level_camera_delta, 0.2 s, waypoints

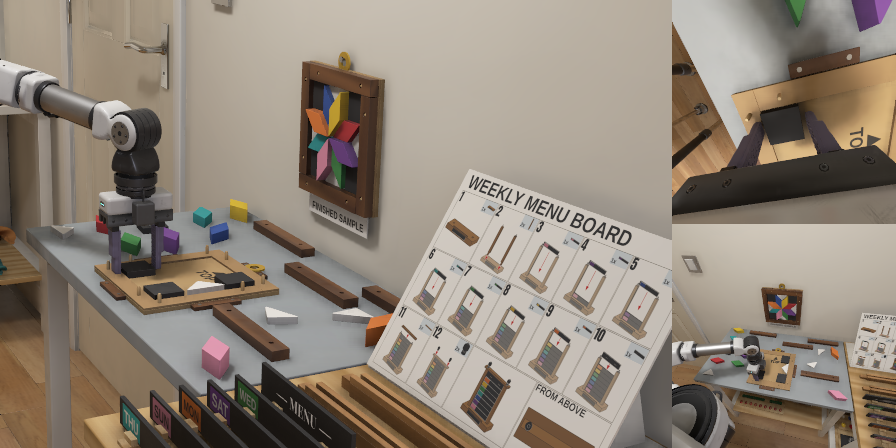R -307 574 1755, 0 100 1, 87 0 50, 58. Base. Camera 598, 1 27 96, 100 -4 0

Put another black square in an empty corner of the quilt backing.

R500500500500500500496 B500500500
